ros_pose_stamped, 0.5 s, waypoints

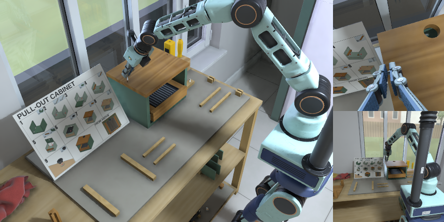R 716 187 270, 52 0 -86, 0 -100 -1, 7. Base. Camera -153 956 1119, 47 -56 -68, -76 -64 0
pose: {position: {x: 0.7155, y: 0.1874, z: 0.2704}, orientation: {x: -0.963, y: 0.002, z: -0.268, w: 0.003}}
gripper: {position: 0.0074}
base: {forward: 0.0000, left: 0.0000, turn_left: 0.000}

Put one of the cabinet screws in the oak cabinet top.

pose: {position: {x: 0.7118, y: 0.1883, z: 0.2674}, orientation: {x: -0.964, y: 0.002, z: -0.266, w: 0.004}}
gripper: {position: 0.0000}
